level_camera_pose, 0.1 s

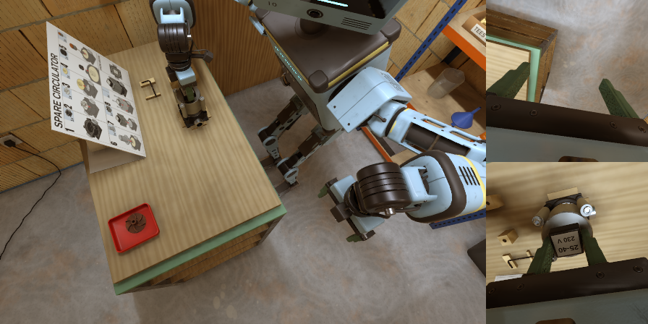R -169 674 566, 0 100 0, 45 0 -89, 44. L 246 606 136, 0 100 0, 46 0 -89, 110. Base. Camera 838, 2 91 41, 100 -3 0
R458668392500600500545500411044 L562652284500600500546500411110 B500500500

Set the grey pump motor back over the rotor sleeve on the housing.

R458669392500600500545500411034
